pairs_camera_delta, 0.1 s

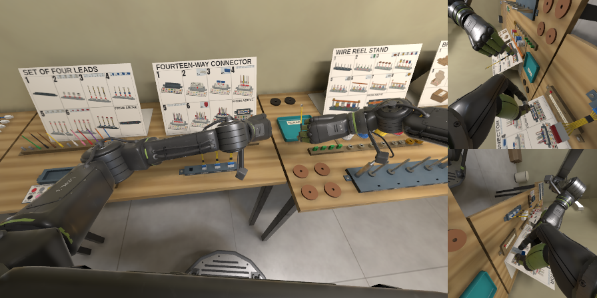R 263 -43 594, -22 -3 97, -94 26 -20, 1, tips 16 35 124, 16 57 126, 6 45 63, -10 43 56, -22 42 51. L 95 -60 612, -14 -16 98, -98 14 -11, 1, tips 16 -35 125, 16 -56 126, 7 -45 64, -10 -42 58, -22 -41 52. Base. Head 3 53. Camera 1420, 0 -60 -80

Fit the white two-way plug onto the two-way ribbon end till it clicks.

R: position x=+0 y=+0 z=+0 rotation rx=+0.0 ry=+0.0 rz=-0.1 grip=-1 thumb thumb_x=+2 thumb_y=+11 thumb_z=-3 index index_x=+1 index_y=-12 index_z=-4 middle middle_x=+0 middle_y=+0 middle_z=+0 ring ring_x=+0 ring_y=+0 ring_z=+0 little little_x=+1 little_y=-1 little_z=+0 | L: position x=+17 y=+19 z=+31 rotation rx=+2.9 ry=+1.1 rz=+1.6 grip=-1 thumb thumb_x=+1 thumb_y=-9 thumb_z=-2 index index_x=+2 index_y=+9 index_z=-3 middle middle_x=+0 middle_y=+0 middle_z=+0 ring ring_x=+0 ring_y=+0 ring_z=+0 little little_x=+1 little_y=+1 little_z=+1 | base forward=+0 left=+0 turn_left=+0.0
